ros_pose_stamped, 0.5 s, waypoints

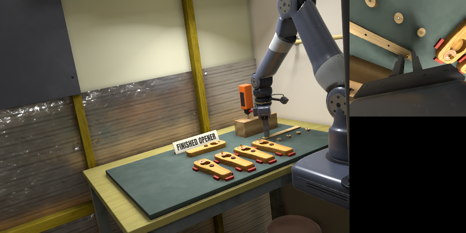R 468 -22 42, 0 0 -100, -72 70 0, 22. Base. Camera -534 847 437, 89 -41 -20, -44 -88 -15
pose: {position: {x: 0.4683, y: -0.0221, z: 0.0423}, orientation: {x: -0.389, y: 0.921, z: -0.001, w: 0.001}}
gripper: {position: 0.0218}
base: {forward: 0.0000, left: 0.0000, turn_left: 0.000}

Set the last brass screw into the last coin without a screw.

pose: {position: {x: 0.4674, y: -0.0221, z: 0.0422}, orientation: {x: -0.389, y: 0.921, z: -0.001, w: 0.000}}
gripper: {position: 0.0054}
